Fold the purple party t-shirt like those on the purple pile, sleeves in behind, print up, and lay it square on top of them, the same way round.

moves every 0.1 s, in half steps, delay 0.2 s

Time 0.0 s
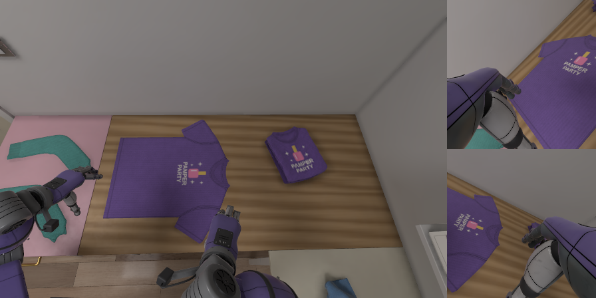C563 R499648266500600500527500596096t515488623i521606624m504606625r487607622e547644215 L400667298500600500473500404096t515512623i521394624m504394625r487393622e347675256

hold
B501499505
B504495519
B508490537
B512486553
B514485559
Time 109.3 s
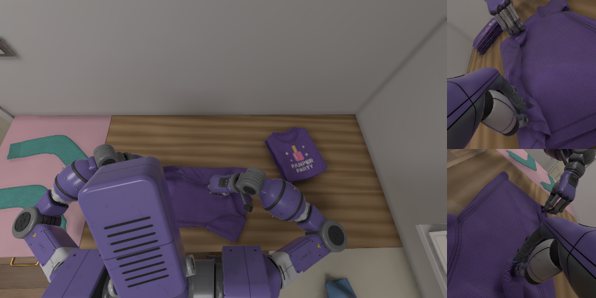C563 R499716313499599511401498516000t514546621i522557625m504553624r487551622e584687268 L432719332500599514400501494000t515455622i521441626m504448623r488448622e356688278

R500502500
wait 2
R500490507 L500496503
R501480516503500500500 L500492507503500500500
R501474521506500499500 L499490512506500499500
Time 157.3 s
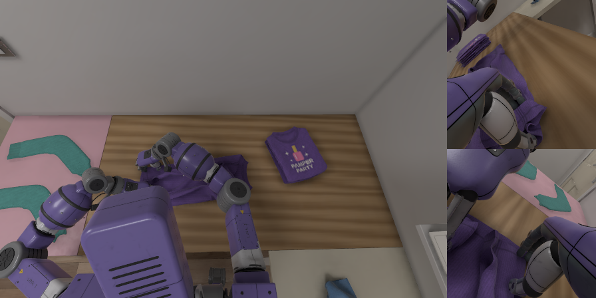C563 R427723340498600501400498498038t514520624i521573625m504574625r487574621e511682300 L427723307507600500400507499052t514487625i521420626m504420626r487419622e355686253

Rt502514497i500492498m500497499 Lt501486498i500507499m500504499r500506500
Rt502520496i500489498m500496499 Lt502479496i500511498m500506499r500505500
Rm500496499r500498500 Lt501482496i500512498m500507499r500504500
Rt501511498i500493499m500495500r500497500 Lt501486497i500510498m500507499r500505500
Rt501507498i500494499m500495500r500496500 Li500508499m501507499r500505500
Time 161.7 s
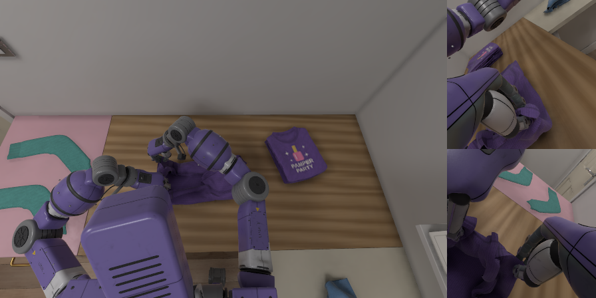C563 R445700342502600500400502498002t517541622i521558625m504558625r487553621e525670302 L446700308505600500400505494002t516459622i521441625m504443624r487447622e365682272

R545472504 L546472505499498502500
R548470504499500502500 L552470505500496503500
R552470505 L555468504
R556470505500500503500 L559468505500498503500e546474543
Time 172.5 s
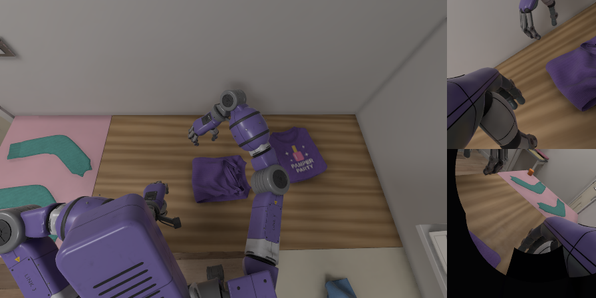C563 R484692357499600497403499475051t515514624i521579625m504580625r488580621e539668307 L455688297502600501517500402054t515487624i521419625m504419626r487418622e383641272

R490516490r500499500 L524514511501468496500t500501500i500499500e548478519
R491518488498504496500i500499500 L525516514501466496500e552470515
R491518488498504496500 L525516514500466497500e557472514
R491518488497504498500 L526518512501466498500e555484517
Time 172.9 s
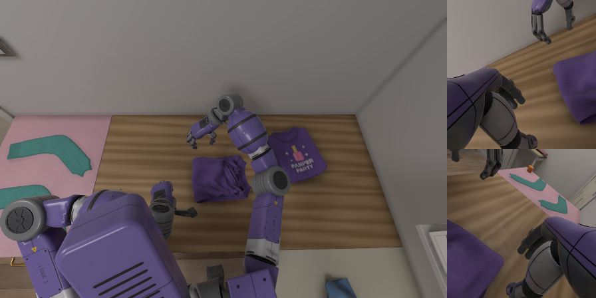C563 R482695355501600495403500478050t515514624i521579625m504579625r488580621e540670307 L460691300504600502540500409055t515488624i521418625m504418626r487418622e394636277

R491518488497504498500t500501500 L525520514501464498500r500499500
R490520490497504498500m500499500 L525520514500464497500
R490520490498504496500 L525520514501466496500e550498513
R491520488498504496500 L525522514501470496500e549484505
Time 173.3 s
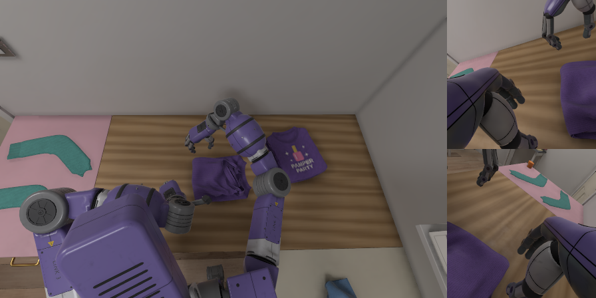C563 R481700353504600493402502481049t515515624i521579625m504579625r488579621e541673306 L465695303505600503563499423056t515488624i521418625m504418626r487418622e406636281

R493520487498504499500 L525522514501472498500
R495520491 L523524513501476498500
R493520492500504500500 L520526513501476496500
R493520492498504499500 L519526512501476496500e532530514
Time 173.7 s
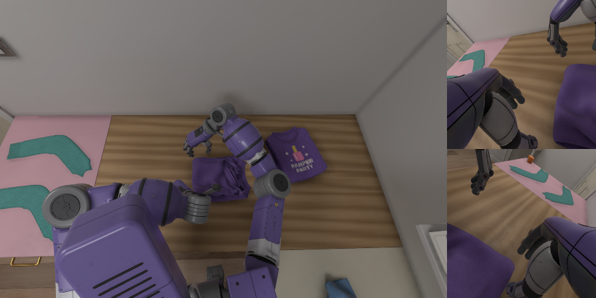C563 R479704350505600492401504484048t515515624i521579625m504578625r488579621e542675306 L471700306506600505579498439056t515488624i521418625m504418626r487417622e417635283

R495518491498504499500 L519528512501478498500e529534515
R495516491 L519528512501480498500
R495516494500504500500 L517526511501482498500e524534511
R495514494 L514522508501484498500
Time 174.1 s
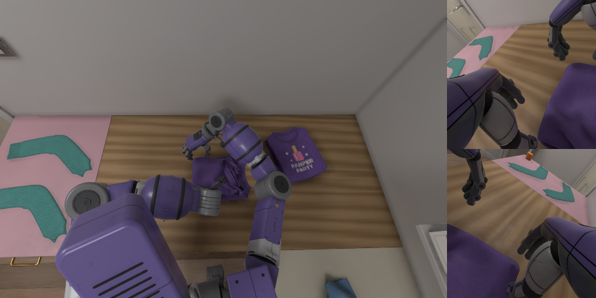C563 R478708348506599491401505486048t515515624i521579625m504578625r488579621e543678305 L475706309507600507589496454056t515488624i521418625m504418626r487417622e423642286

R496512495498502499500 L511522509500486497500
R498510496 L508518506501488498500
R498510496500502500500 L508514503501490498500
L505508504
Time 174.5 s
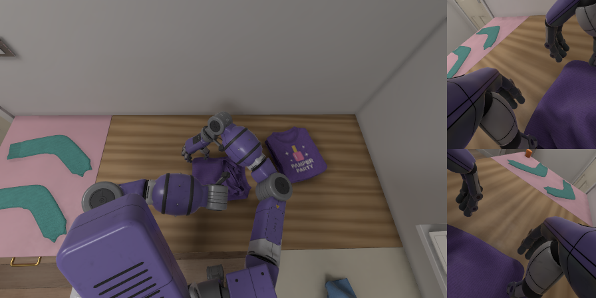C563 R477711347506599490401505488048t515515624i521579625m504578625r488579621e544679305 L478711311508599508593495465056t515488624i521418625m504418626r487417622e427647287

L502502501500498500500
L500500500
hold
R500500500
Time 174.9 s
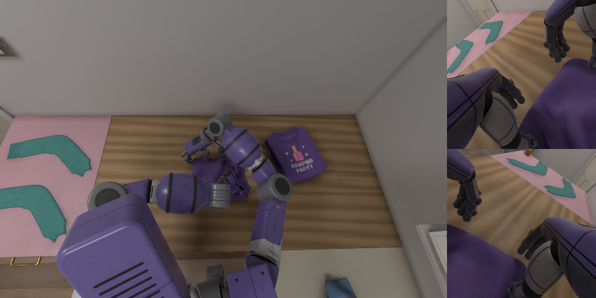C563 R477712347506599490401505489048t515515624i521579625m504578625r488579621e545680304 L479712311508599508595495468056t515488624i521418625m504418626r487417622e428648287

R497504500 L500504500
R497508500 L499508502e496518505
R497512500 L498512503e494528505
R497514500 L498514503e492522504
R498518499 L496518502e498518503
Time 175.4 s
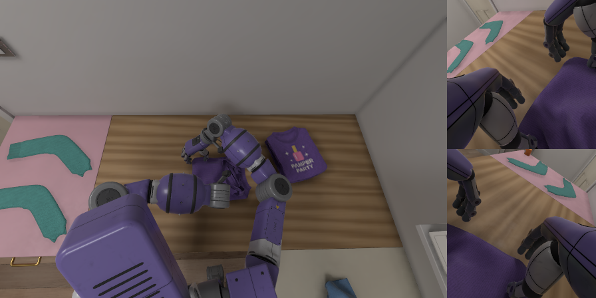C563 R476713347506599490401505489048t515515624i521579625m504578625r488579621e544680304 L479713311508599508595495468056t515488624i521418625m504418626r487417622e427651288

R498518499 L496518502
R497518500 L499518502
R497520500 L499520502e500524503
R500520500 L499520502e498530503
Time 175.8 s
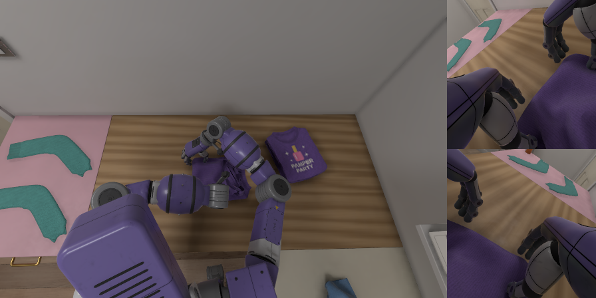C563 R476717347506599490401505489048t515515624i521579625m504578625r488579621e544683304 L478717312508599508595495468056t515488624i521418625m504418626r487417622e427654289

R500518500 L499518502e493528502
R500518500 L500518500
R500514500 L500514500
R498514499 L500514500
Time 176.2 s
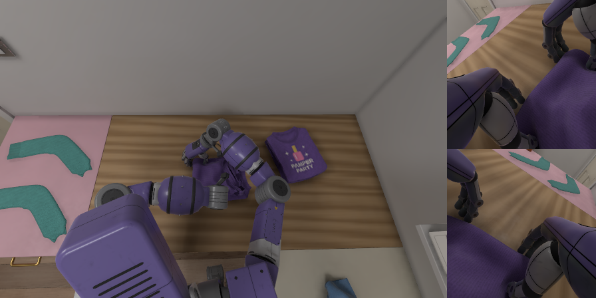C563 R475721347506599490401505489048t515515624i521579625m504578625r488579621e544684303 L478721312508599508595495468056t515488624i521418625m504418626r487417622e426660289

R500512500 L500510500
Rt500501501 L500506500
Lm500499500
R500508500t500503501i500497500m500497500r500497500 Lt500497500i500503500m500503500r501503500
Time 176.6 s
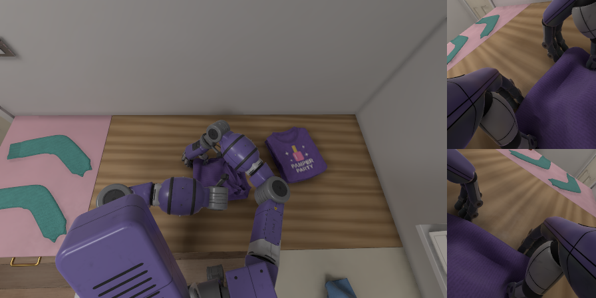C563 R475722347506599491401505489049t515515624i521579625m504578625r488579621e544685303 L478723312508599509595495468056t515489624i521418625m504418625r487417622e426661289

Rt500503500i500498500m500499500r500494500 Lt500496500i500502500m500501500r501506500
Rt501511498i500494499m500497499r500494500 Lt500488499i500506500m500503500
Rt500503500i500499500m500499500r500498500 Lt501480497i500510499m500506499r500504500
Rt500510499i500495500m500497500r500497500 Lt501479497i500511499m500507499r500503500
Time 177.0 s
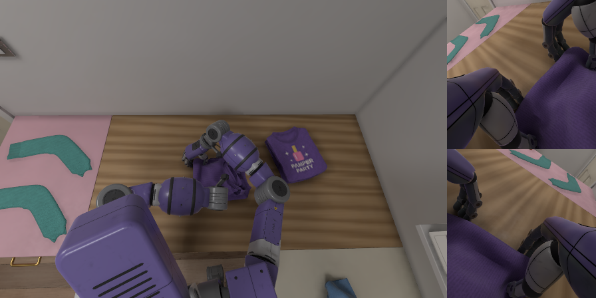C563 R475722347507599491401506489045t515516625i521576625m504576625r488574621e544685303 L478723312508599509595495468051t515486624i521421625m504419625r488422622e426661289

Rt499500500i500501500m500500501r500502500 Lt499506501i500497500m500500501r500498500
Ri500501500 Lt499515502m500497501r500497500
Rm500501500r500503500 Lt498519502i500491501
Lt499514501i500497501m500497501
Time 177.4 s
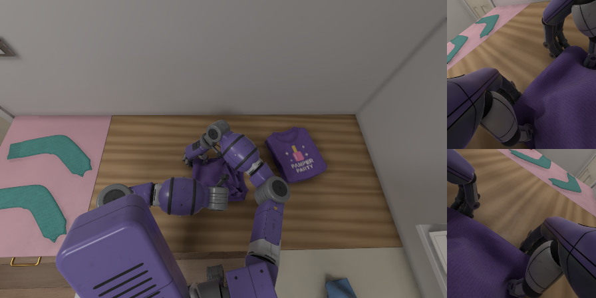C563 R475722347507599491401506489042t515518624i521574625m504575626r488574621e544685303 L478723312508599509595495468040t516478624i521424625m504423625r488422622e426661289

Lt499510500m500497501
Rt500503500i500498500m500497500r500497500 Lt500499501i500503500m500501501r500503500
Rt500504500m500499500r500494500 Lt500495499i500502499m500500501r500506500
Rt500511499i500495499m500497499 Lt501486499i500505499m500502500
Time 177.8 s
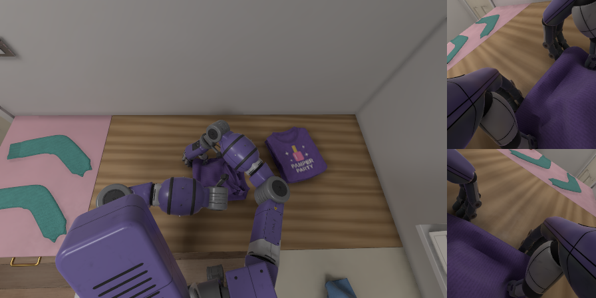C563 R475722347507599491401506489043t515517624i521575625m504575625r488575622e544685303 L478723312508599508595495468054t514490625i521421626m504423625r488421622e426661289

Rt500501500i499500500m500499500r500499500 Lt501479497i500508499m500505499
Rt500509499i500496500m500497500r500497500 Lt502476495i499512498m500508498r500502500
Rt501517497i500492499m500495499 Lt501482496i499510498m500508499r500504500
Rt501522495i500488497m500493498 Lt501491498i500507499m500506500r500506500
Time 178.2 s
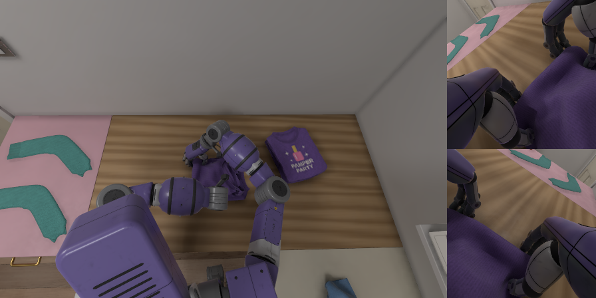C563 R476722347507599491401506489038t515519624i521572625m504572625r488570622e544685303 L478723312508599508595495468028t516471623i521430625m504427624r488427622e427661289

Rt501521495i500489497m501493498r500497500 Lt500500501i500503500r500506500
Rt501515496i500492498m501494499r500496500 Lt500500501i500503500m500503500r500505500
Rt501511497i500493499m500495500r500496500 Lt500498500i500503500m500504500r500504500
Rt501511497i499493499m500496500r500496500 Lt500496500i500504500r500504500
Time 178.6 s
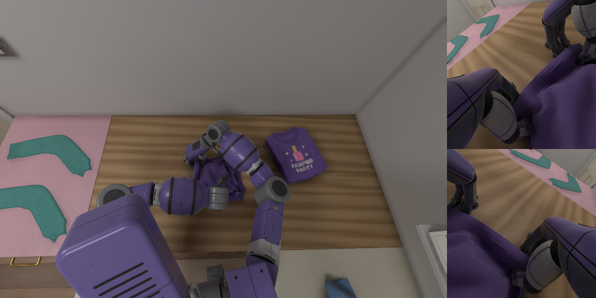C563 R475723347506599491401505489013t516536621i521562623m504565623r488566622e544685303 L478723312508599508595495468015t516464621i521435624m504433624r488434622e426661289

Rt501511497i499492499m500496500r500496500 Lt500494498i500506499m500504499
Rt501512496i499491498m500495499r500496500 Lt499500501i500502500m500502500r500503500
Rt501513496i500490497m500495499r500496500 Lt500497500i500504500m500503500r500503500
Rt501514496i500490497m500495499r500497500 Lt500500501i500502500
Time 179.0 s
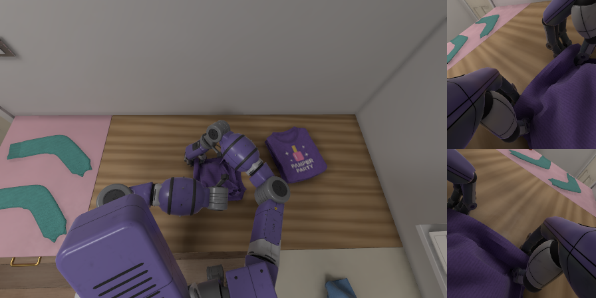C563 R475723347506599491401505489009t516537621i521561624m504561624r488561622e544685303 L478723312508599508595495468010t516462621i521438624m504437624r488438622e426661289

Ri500490497 Lt500497499i500504499r500502500
Rt501514495i499489497m500495499r500498500 Lt500494498i500506498m500503499r500503500
Rt501515495r500498500 Lt500492497i500507498m500504499
Ri499488496m500495498r500498500 Lt500490497i500508498
Rt501516494m500495498r500498500 Lt501488496i500508498m500504499
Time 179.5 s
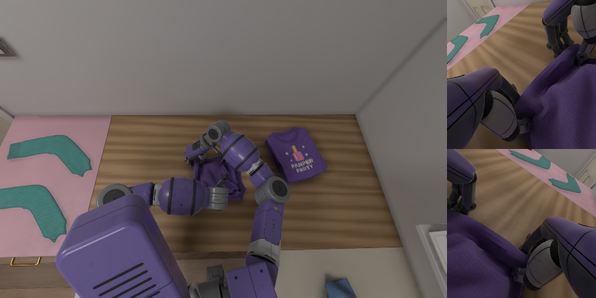C563 R475723347506599491401505489007t516537622i521560625m504559624r488557622e544685303 L478723312508599508595495468008t516462622i521439624m504439624r488441622e426661289

Ri500487496m501494498r500498500 Lt500495499i500505499m500502500
Lt500493498i499507498m500503499r500501500
Rt501517494 Lt501490497i499509498m501504499
Rm500494498r500499500 Lt501488496i499510497m501505499r500502500
Lt501485494i500512496m501506498
Rt501518493i499487495r500499500 Lm500506498r500502500
Rm500494497 Li500512496m500506498
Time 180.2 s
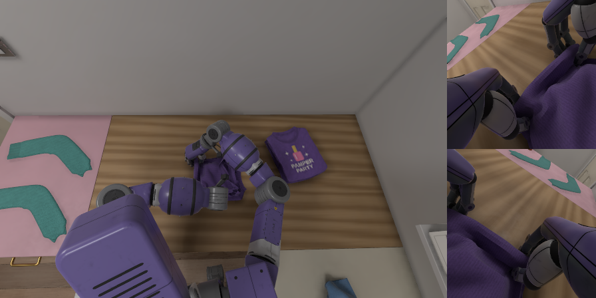C563 R475722347506599491401505489007t516537623i521560625m504558625r488554622e544685303 L478723312508599509595495468004t516460622i521440625m504441625r488445622e426661289

R500502500i499486495 L499496502
R500494500 L500488500t501485494
R500484500 L500478500t501487495
R500474500 L500472500t500493498i499508498m500504499r500501500
R500468500m501494498e502480504 L502468501t500496499i499506498m500503499
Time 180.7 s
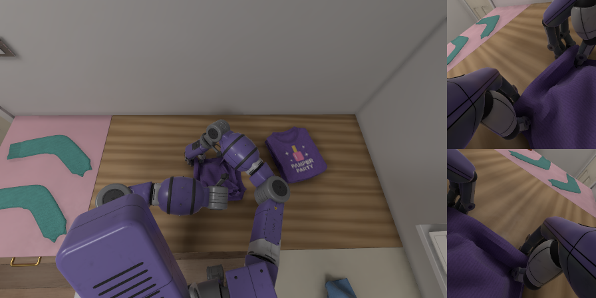C563 R475721347506599490401505489006t516537623i521559625m504558625r488554622e544684304 L478720312508599508595495468004t516460622i521440625m504442625r488446622e426660289

R502464501 L502466501
R504462501 L503464500i500506498
R504464501r500499500 L506464499t500494498
R506468502 L507468500
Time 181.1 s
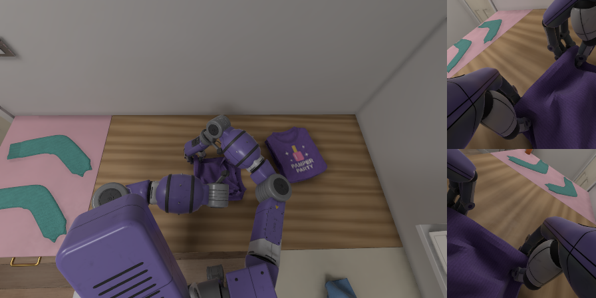C563 R476713347506599491401505489006t516537623i521559625m504558625r488553622e544680304 L478713312508599508595495468005t516461623i521441625m504442625r488446622e426656289

R506470502 L507470500e506466495
R506474502e500492500 L506476499e508462493
R504480501e500488503 L503480500e505470494
R503492500t501519493m500493497 L503490500e502486497
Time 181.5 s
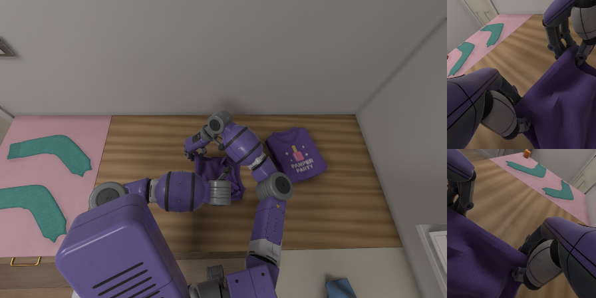C563 R477706347506599491401505489006t516537623i521559625m504558625r488553622e544677305 L480707312508599508595495468005t516461623i521441625m504442625r488446622e428650288

R502496501 Le501494498
hold
Ri499486495
hold
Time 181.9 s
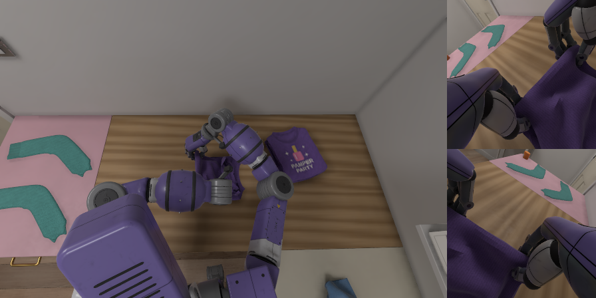C563 R477705347506599490401505489006t516537623i521559625m504557625r488553622e544676305 L480705312508599508595495468005t516461623i521441625m504442625r488446622e428648287

hold
Rr500499500
hold
hold
hold
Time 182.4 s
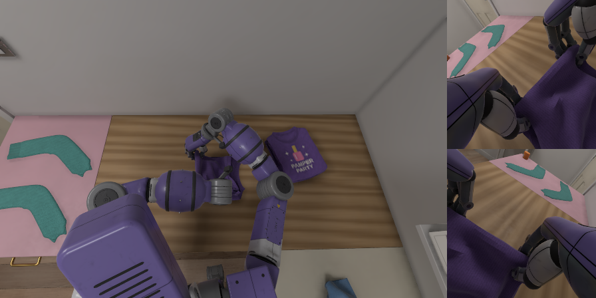C563 R477705347506599490401505489006t516537623i521559625m504557625r488552622e544676305 L480705312508599508595495468005t516461623i521441625m504442625r488446622e428648287

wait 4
R500492500 L500492500
R500484500 L500482500
R499478502 L500478500e501482496
R500476503 L500476500e500472493
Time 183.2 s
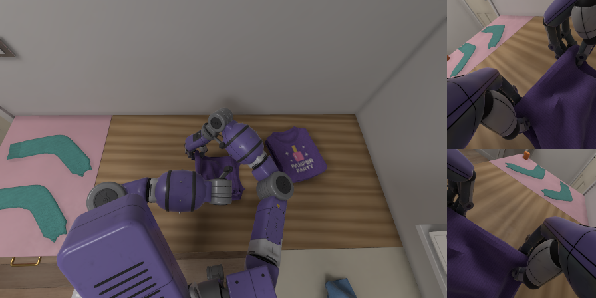C563 R477704347506599491401505489006t516537623i521559625m504557625r488552622e544676305 L480704312508599508595495468005t516461623i521441625m504442625r488446622e428647287

R500472503 L500472500e505466491
R500470503 L500470500e502470491
R500470500 L502470501e500478493
R499468502 L502466501e500480493
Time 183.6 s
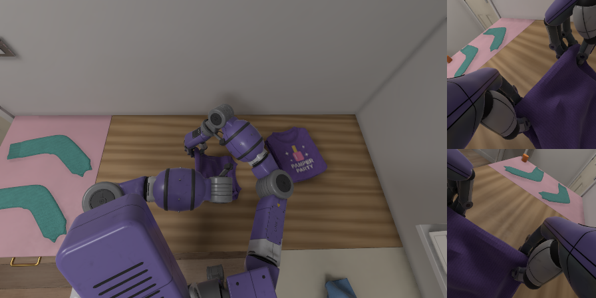C563 R477699348506599490401505489006t516537623i521559625m504557625r488552622e543672306 L480699312508599509595495468005t516461623i521441625m504442625r488446622e428641285

R500466503 L500466500e501470488
R500466503 L498466499e502460484
R500462503 L500464500e501466486
R500462503 L500462503
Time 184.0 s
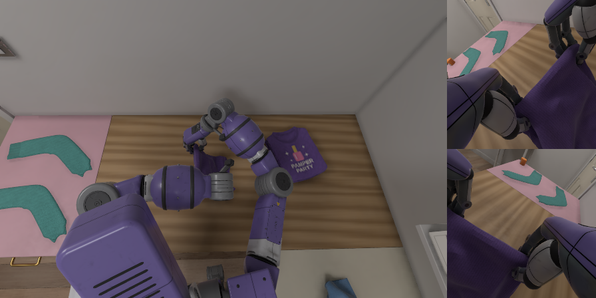C563 R477691348506599490401505489006t516537623i521559625m504557625r488552622e542668307 L480691312508599508595495468005t516461623i521441625m504442625r488446622e429634283

R500460503500504500500 L499460502500504500500
R499458504500506500500 L496458502500506500500
R502458504500506500500 L493456502500506500500
R502458504500506500500 L493458502500506500500
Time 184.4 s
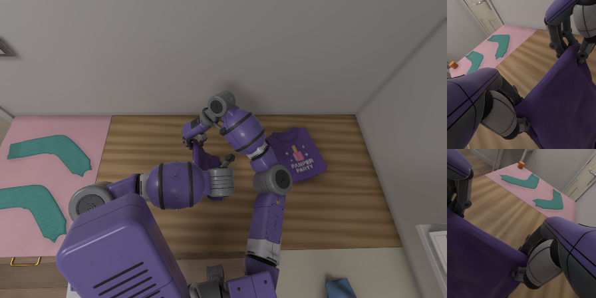C563 R477683349506599490401505491006t516537623i521559625m504557625r488552622e540663307 L480683312508599508594495466005t516461623i521441625m504442625r488446622e428630281

R501462506500506500500 L492462504500506500500e493468482
R501466506500506500500 L491466505500508500500e493460477
R502472504502510501500 L489472504500512503500e491472483
R505478504502516504500 L489478504501514506500e490484490
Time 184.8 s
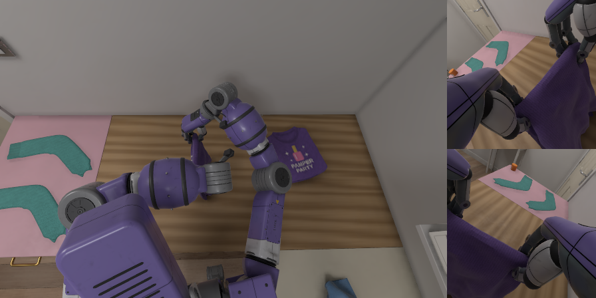C563 R478674350505599490400505495006t516537623i521559625m504557625r488552622e538659307 L478674313509599508592495462005t516461623i521441625m504442625r488446622e426623277

R508484506501520508500 L488484506502518507500
R511488506501520508500 L485486509501520508500
R512490504501520508500 L484488511501522508500
R515490504501522511500 L484490511503522510500
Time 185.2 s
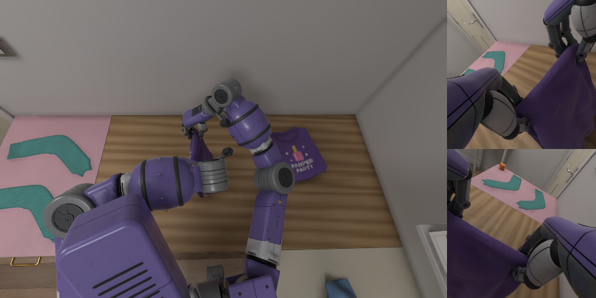C563 R479670351500600490400501508006t515537623i521559625m504558625r488552622e542658306 L475670315505600508587499451005t516461623i521441625m504442625r488446622e423621276

R515490504501524511500t502519493 L483492509503522510500
R516492505503522510500 L484492511503522510500
R514492505503520510500 L486490512504520511500
R514490505503520512500i499485495m500492497e538504484 L486490512503520512500
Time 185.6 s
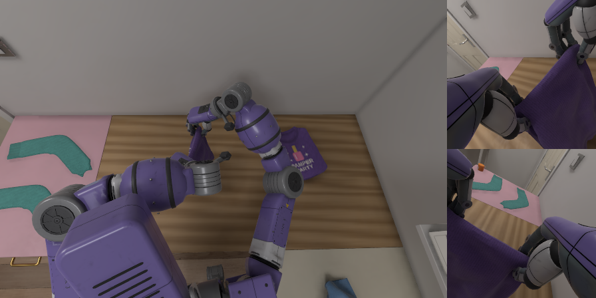C563 R482667352491599493403493524006t515538623i521559626m504558625r488552622e550661304 L472668317499600509577506437005t516461623i521441625m504443625r488446622e419620275

R514490505505518514500t503519492e539504482 L487492513505518514500
R514492505507518513500t503520492e532514484 L489492514507518513500
R512492507507518513500r500499500e531516483 L489490517509518512500e490500500
R512492507507516513500i499485494m501491496 L490492520507516513500
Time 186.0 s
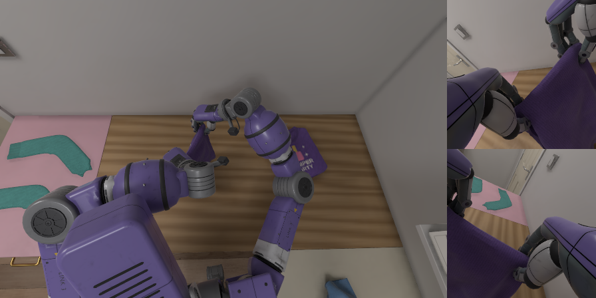C563 R484665353482598498409484537006t514538623i521559626m503558626r488552622e557663300 L468666320491599513566515427005t516461623i521441625m504443625r488446622e417618273

R512494507507516513500 L493494520507516513500t500493498i499507498m500503499
R511492509507516513500 L495492519507516513500t500494498i500506498
R510492510507516513500 L493490520507516513500
R509492512507516513500 L494490521509516512500i500506498
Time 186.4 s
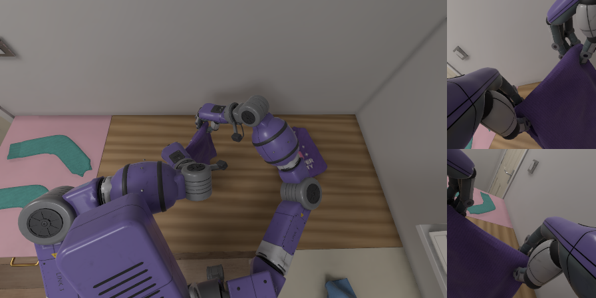C563 R486664355472596507416473547005t514538623i522559626m504558626r488551622e563665297 L466664325484597520555525420004t516461623i521441625m504443625r488446622e415619273

R507490510507512513500 L497490518507512510500
R507490510509508512500 L499490517509508512500
R506490512509506512500 L499490517510506510500
R505490514509504512500 L499490517510504510500e505502504
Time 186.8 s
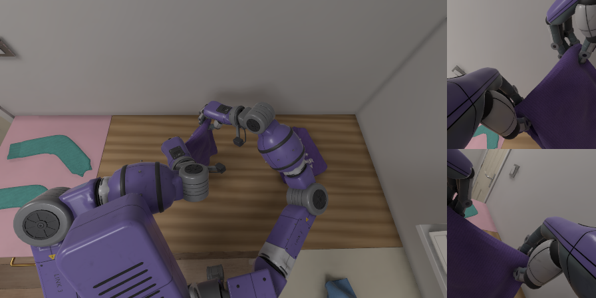C563 R488662357464592515425462554005t514538623i522558626m504558626r488551622e567667294 L465662329478594527544534417004t517461623i521441625m504443625r488446622e415618272

R505488514507504510500 L499488517510504510500e505508506
R506488515508504509500 L499488517508504509500e505508506
R506490515508504509500 L499490517507502510500e508504503
R505488514508504509500 L499488517508502509500
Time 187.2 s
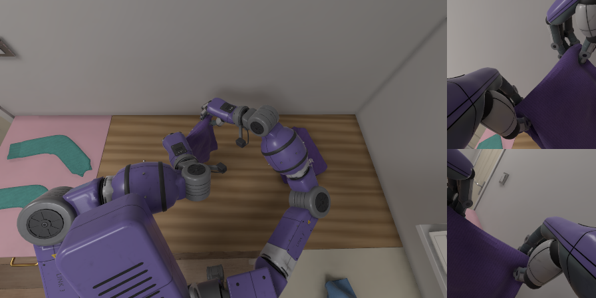C563 R489659361458588522430453554005t514538623i522558626m504558626r488551622e568669293 L465659333472589535538543418004t517461623i521441625m504443625r488446622e416619273

R505488514508504509500 L502488517508504509500
R503488515508502509500 L502488514508504509500
R503490515505502509500 L502490514507502508500
R503492512505502509500 L502490514505502506500e504506505
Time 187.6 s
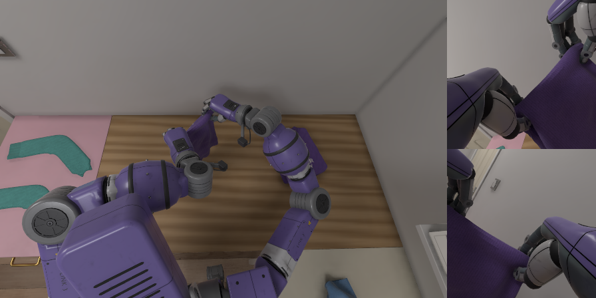C563 R489656364453583529435445552005t514538623i522558626m504558626r488551622e569670292 L465656337466585540532550420004t517461623i521441625m504443625r488446622e418618273

R503492510505502506500 L501490511505502506500e500512510
R503490510506502505500 L501492511505502506500e501512508
R500492510505502504500 L501494511505502504500
R501494508504502505500 L503494510505502504500
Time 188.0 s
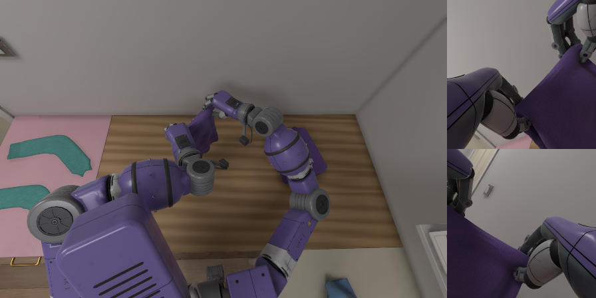C563 R490654367449580533438440551005t514538623i522558626m504558626r488551622e569671292 L465654340463582544529555422004t517461623i521441625m504443625r488446622e419620275

hold
hold
hold
hold
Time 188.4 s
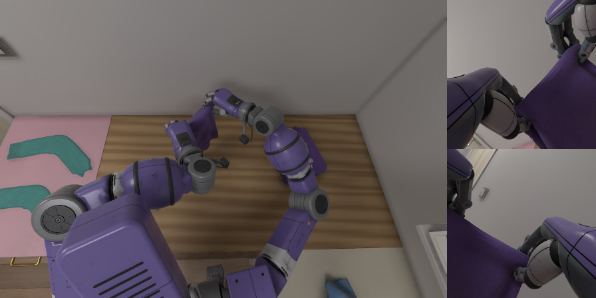C563 R490653368447577535440437550005t514538623i522558626m504558626r488551622e569672292 L465653342461580546527558423004t517461623i521441625m504443625r488446622e420620275

hold
hold
hold
hold
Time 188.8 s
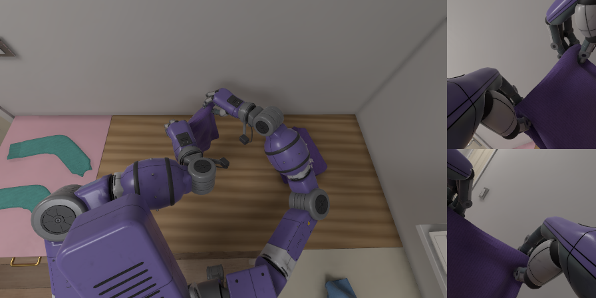C563 R490653368447577535440437550005t514538623i522558626m504558626r488551622e569672292 L465653342461580546527558423004t517461623i521441625m504443625r488446622e420620275

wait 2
B501500498
B503500491
B507499479
R500500503 B512498464
